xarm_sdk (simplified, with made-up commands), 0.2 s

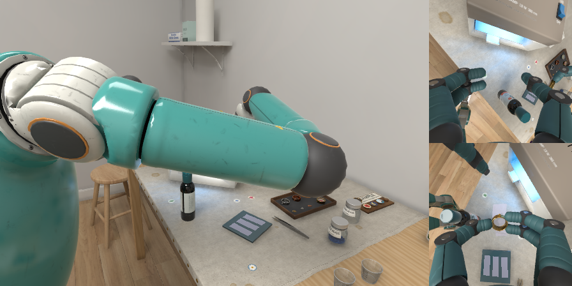R 482 -249 912, 14 55 -82, 96 -26 -1, 18, tips 0 -21 130, 12 14 130, -12 15 131. L 471 -118 917, 43 -24 -87, 20 -91 35, 59, tips 0 45 144, 12 -31 132, -12 -31 132. Base. Camera -203 -515 1226, 88 34 -33, 36 -93 1
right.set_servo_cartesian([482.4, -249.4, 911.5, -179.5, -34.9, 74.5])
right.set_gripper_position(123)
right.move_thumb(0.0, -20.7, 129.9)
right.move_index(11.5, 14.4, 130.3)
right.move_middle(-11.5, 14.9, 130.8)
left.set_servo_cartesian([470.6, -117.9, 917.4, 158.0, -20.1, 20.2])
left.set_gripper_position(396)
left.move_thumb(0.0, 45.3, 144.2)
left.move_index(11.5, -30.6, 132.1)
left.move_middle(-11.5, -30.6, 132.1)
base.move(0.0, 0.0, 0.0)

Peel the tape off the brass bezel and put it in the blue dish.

right.set_servo_cartesian([482.4, -249.5, 911.5, -179.5, -34.9, 74.5])
right.set_gripper_position(20)
right.move_thumb(0.0, -15.0, 128.1)
right.move_index(11.5, 7.8, 126.6)
right.move_middle(-11.5, 8.4, 127.7)
left.set_servo_cartesian([470.2, -123.9, 927.5, 154.6, -17.1, 16.8])
left.set_gripper_position(283)
left.move_thumb(0.0, 35.3, 133.2)
left.move_index(11.5, -21.6, 131.1)
left.move_middle(-11.5, -21.6, 131.1)
base.move(-0.1, 0.0, 0.0)
